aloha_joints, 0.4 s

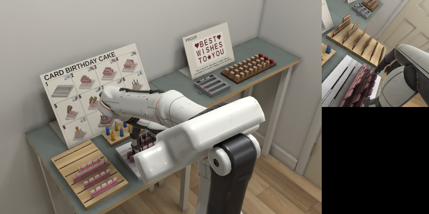R joints -3 1 116 -63 84 87, 508 -110 98, 1 0 -100, -4 -100 0, 53, tips 21 16 176, 21 115 178, 9 64 89, -15 61 80, -31 59 72. Torso joints 349. Base. Camera -234 387 973, 63 -46 -62, -59 -81 0
[-0.052, 0.021, 2.024, -1.107, 1.472, 1.513, 0.39, 0.021, 0.016, 0.176, 0.021, 0.115, 0.178, 0.009, 0.064, 0.089, -0.015, 0.061, 0.080, -0.031, 0.059, 0.072, 0.349, 0.000, 0.000, 0.000]

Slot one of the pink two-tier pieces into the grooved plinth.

[-0.052, 0.029, 2.039, -1.103, 1.449, 1.537, 0.27, 0.022, 0.025, 0.177, 0.022, 0.107, 0.178, 0.009, 0.064, 0.089, -0.015, 0.061, 0.079, -0.030, 0.059, 0.073, 0.349, 0.000, 0.000, 0.000]
